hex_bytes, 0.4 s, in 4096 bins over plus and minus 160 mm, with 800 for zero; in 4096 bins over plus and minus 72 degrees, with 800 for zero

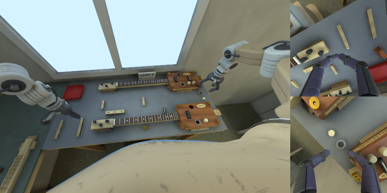R 454 576 436, 0 100 0, -83 0 56, 47, tips 0 -32 146, 0 31 147. L -387 518 195, 0 100 0, -96 0 29, 0, tips 0 8 145, 0 -5 146. Base. Head -14 57. Camera 644, 0 84 54, 100 0 0

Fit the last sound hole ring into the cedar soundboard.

83483B8A17FD7FD4B7A15800800800800800800800800800800800800FFF800800800800800800800800800800800
